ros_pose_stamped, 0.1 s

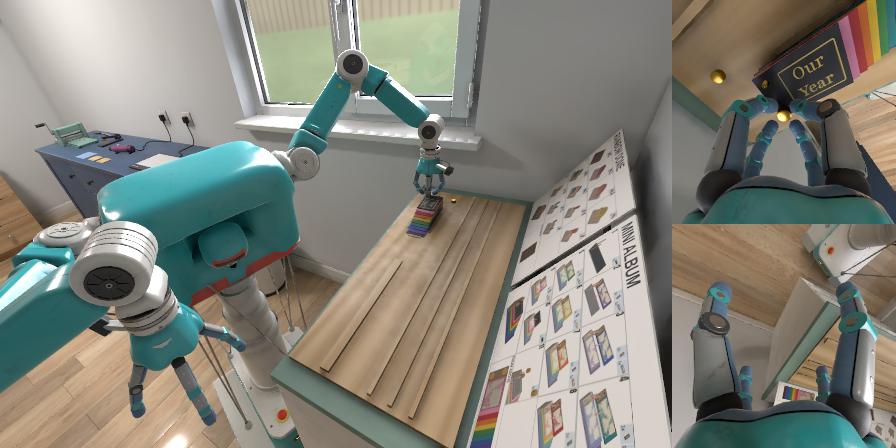R 456 -163 208, -1 -1 -100, 0 100 -1, 126, tips 0 -73 123, 72 0 123, 0 72 123, -72 0 123. L 209 653 73, 0 0 -100, 55 -83 0, 23, tips 0 18 123, 18 0 123, 0 -19 123, -18 0 123. Base. Camera 814 -109 611, -70 44 -56, 60 79 -13
right_pose: {position: {x: 0.4559, y: -0.1626, z: 0.2083}, orientation: {x: 0.000, y: -1.000, z: 0.005, w: 0.003}}
right_gripper: {position: 0.1261}
right_thumb: {thumb_x: 0.0000, thumb_y: -0.0726, thumb_z: 0.1232}
right_index: {index_x: 0.0724, index_y: 0.0000, index_z: 0.1233}
right_middle: {middle_x: 0.0000, middle_y: 0.0724, middle_z: 0.1233}
right_ring: {ring_x: -0.0724, ring_y: 0.0000, ring_z: 0.1233}
left_pose: {position: {x: 0.2094, y: 0.6527, z: 0.0726}, orientation: {x: -0.957, y: -0.289, z: 0.002, w: 0.001}}
left_gripper: {position: 0.0232}
left_thumb: {thumb_x: 0.0000, thumb_y: 0.0180, thumb_z: 0.1230}
left_index: {index_x: 0.0182, index_y: 0.0000, index_z: 0.1231}
left_middle: {middle_x: 0.0000, middle_y: -0.0185, middle_z: 0.1227}
left_ring: {ring_x: -0.0182, ring_y: 0.0000, ring_z: 0.1231}
base: {forward: 0.0000, left: 0.0000, turn_left: 0.000}

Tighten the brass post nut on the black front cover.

right_pose: {position: {x: 0.4561, y: -0.1626, z: 0.2082}, orientation: {x: 0.000, y: -1.000, z: 0.005, w: 0.003}}
left_pose: {position: {x: 0.2095, y: 0.6523, z: 0.0709}, orientation: {x: -0.854, y: -0.520, z: 0.002, w: 0.000}}
left_gripper: {position: 0.0233}
left_index: {index_x: 0.0183, index_y: 0.0000, index_z: 0.1231}
left_middle: {middle_x: 0.0000, middle_y: -0.0187, middle_z: 0.1227}
left_ring: {ring_x: -0.0188, ring_y: 0.0000, ring_z: 0.1232}
base: {forward: -0.0001, left: 0.0002, turn_left: 0.000}
